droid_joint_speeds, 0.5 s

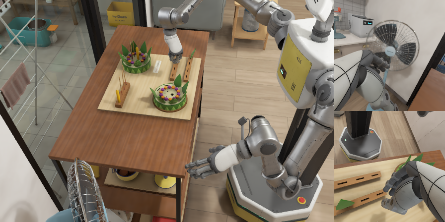R joints 87 79 -85 109 114 -74 -67, 576 -359 146, 15 -36 -92, -33 86 -39, 15, tips 16 35 135, 26 66 136, 7 66 135, -10 43 71. L joints 24 24 14 136 25 -100 67, 600 341 229, 50 -53 -68, -78 -62 -9, 104, tips 9 10 133, 25 -112 135, 7 -113 135, -11 -113 131. Torso joints 690. Camera 793 961 1155, -9 -68 -73, -99 16 -3

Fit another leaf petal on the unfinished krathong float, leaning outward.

[-0.07, 0.18, 0.04, 0.13, 0.03, -0.17, -0.75, 0.85, 0.000, 0.000, 0.000, 0.000, 0.000, 0.000, 0.000, 0.000, 0.000, 0.000, 0.000, 0.000, 0.00, 0.00, 0.00, 0.00, 0.00, 0.00, 0.00, 0.00, 0.000, 0.000, 0.000, 0.000, 0.000, 0.000, 0.000, 0.000, 0.000, 0.000, 0.000, 0.000, 0.001]
